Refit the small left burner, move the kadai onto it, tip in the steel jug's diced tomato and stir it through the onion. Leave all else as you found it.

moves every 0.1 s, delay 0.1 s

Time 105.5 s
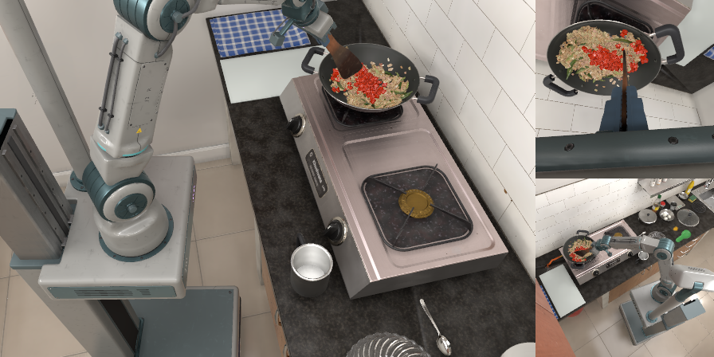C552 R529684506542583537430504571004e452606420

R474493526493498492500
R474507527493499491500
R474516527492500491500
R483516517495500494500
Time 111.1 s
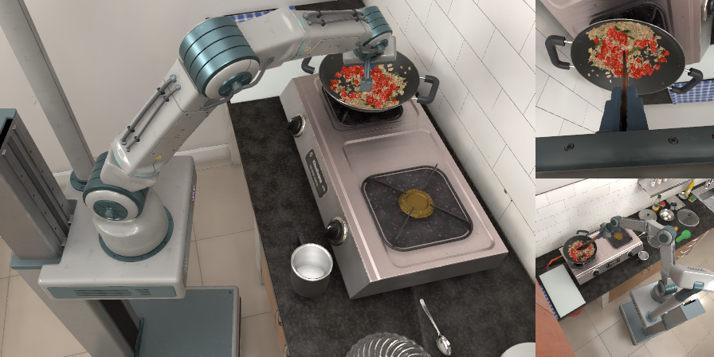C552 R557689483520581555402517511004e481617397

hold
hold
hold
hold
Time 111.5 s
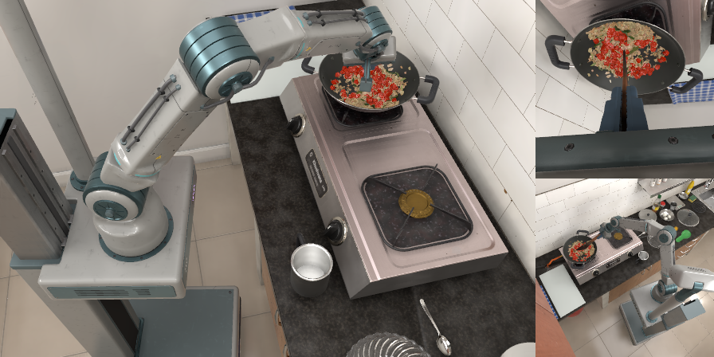C552 R557689483520581555402517511004e481617397

hold
hold
hold
hold
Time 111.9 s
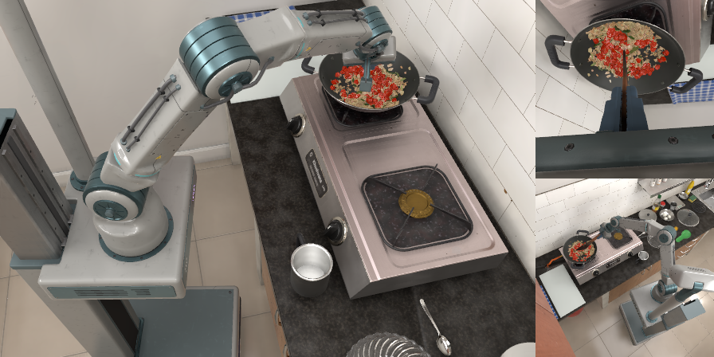C552 R557689484520581555402517511004e481617397

hold
hold
hold
hold
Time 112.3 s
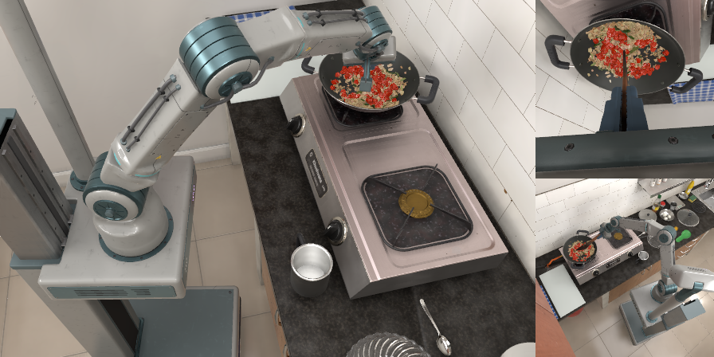C552 R557689484520581555402517511004e481617397

hold
hold
hold
hold
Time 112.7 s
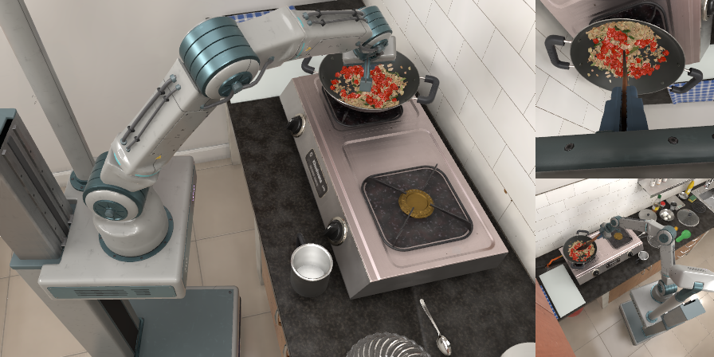C552 R557689484520581555402517511004e481617397

hold
hold
hold
hold
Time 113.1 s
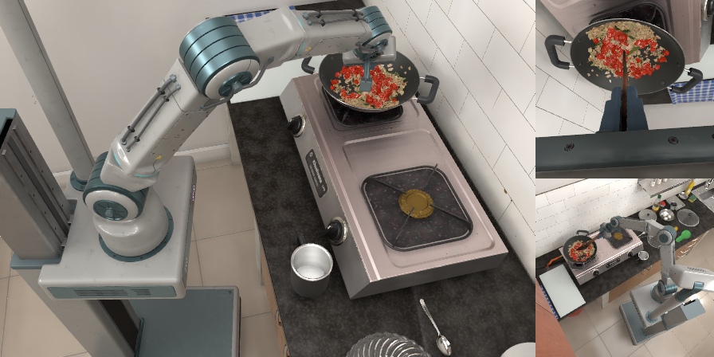C552 R557689484520581555402517511004e481617397

hold
hold
hold
hold
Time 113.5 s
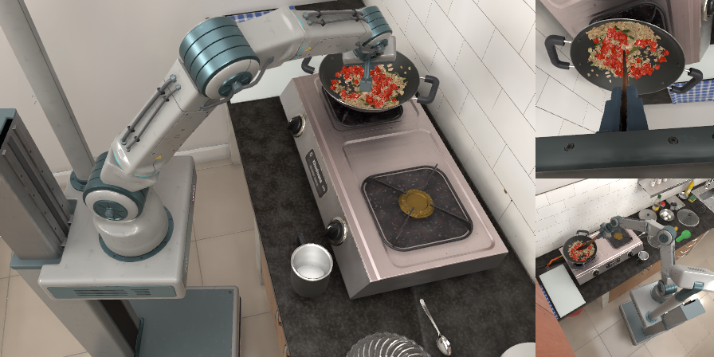C552 R557689484520581555402517511004e481617397

hold
hold
hold
hold
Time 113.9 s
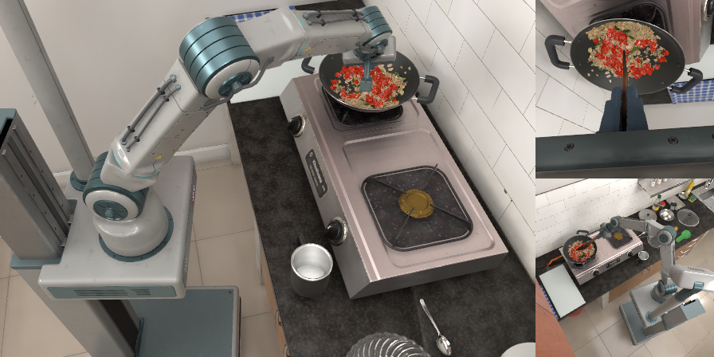C552 R557689484520581555402517511004e481617397

hold
hold
hold
hold
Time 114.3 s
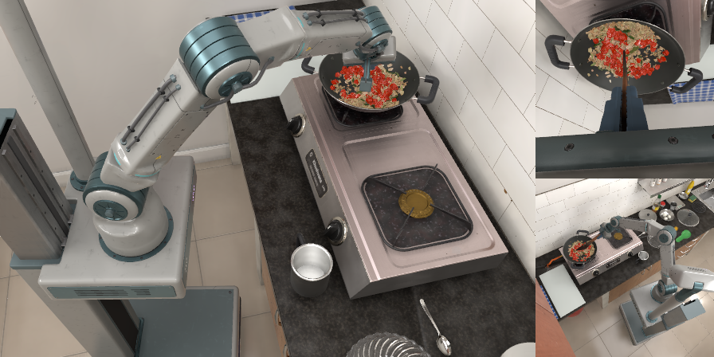C552 R557689484520581555402517511004e481617397

hold
hold
hold
hold
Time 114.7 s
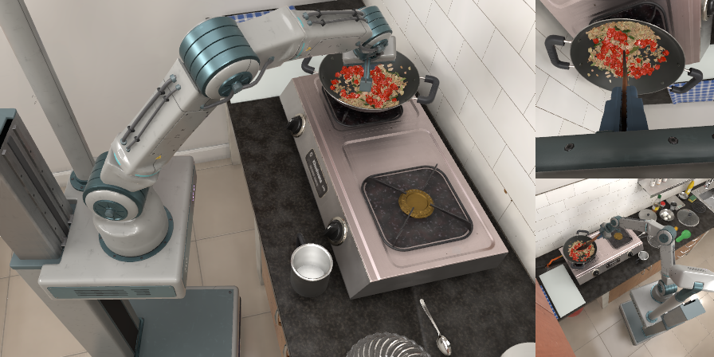C552 R557689484520581555402517511004e481617397

hold
hold
hold
hold
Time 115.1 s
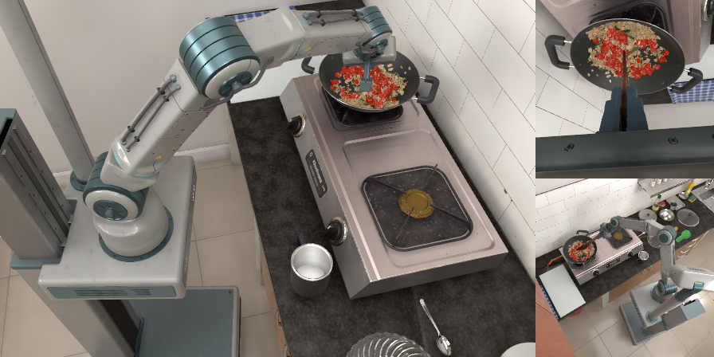C552 R557689484520581555402517511004e481617397

hold
R501487494503509504500
R501477487505520508500
R501482484505524509500
